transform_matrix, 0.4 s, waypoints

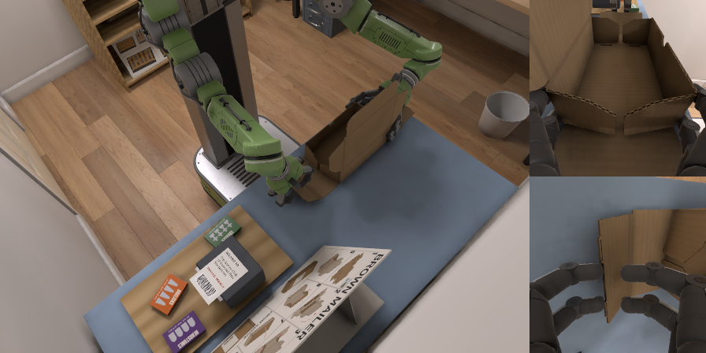R 523 -184 42, 1 35 -94, -1 94 35, 15, tips 19 -21 127, 18 10 123, -18 11 123, -18 -22 125. L 521 120 32, 2 -93 -38, -100 -2 -1, 126, tips 18 77 141, 18 -72 146, -18 -70 147, -18 75 145. Base. Camera 903 -532 939, -44 29 -85, 67 74 -9
right matrix: -1.000 -0.005 0.007 0.523 -0.002 0.936 0.352 -0.184 -0.009 0.352 -0.936 0.042; gripper: 0.015; thumb: 0.019 -0.021 0.127; index: 0.018 0.010 0.123; middle: -0.018 0.011 0.123; ring: -0.018 -0.022 0.125
left matrix: 0.002 -1.000 0.020 0.521 -0.377 -0.019 -0.926 0.120 0.926 -0.005 -0.377 0.032; gripper: 0.126; thumb: 0.018 0.077 0.141; index: 0.018 -0.072 0.146; middle: -0.018 -0.070 0.147; ring: -0.018 0.075 0.145
base: 0.000 0.000 0.000

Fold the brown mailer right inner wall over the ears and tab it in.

right matrix: -1.000 -0.015 -0.007 0.522 -0.017 0.868 0.496 -0.158 -0.001 0.496 -0.868 0.071; gripper: 0.034; thumb: 0.019 -0.024 0.131; index: 0.018 0.023 0.131; middle: -0.018 0.023 0.131; ring: -0.018 -0.026 0.132
left matrix: 0.005 -1.000 0.015 0.521 -0.372 -0.016 -0.928 0.116 0.928 -0.001 -0.372 0.029; gripper: 0.118; thumb: 0.018 0.078 0.140; index: 0.018 -0.067 0.147; middle: -0.018 -0.043 0.152; ring: -0.018 0.044 0.151
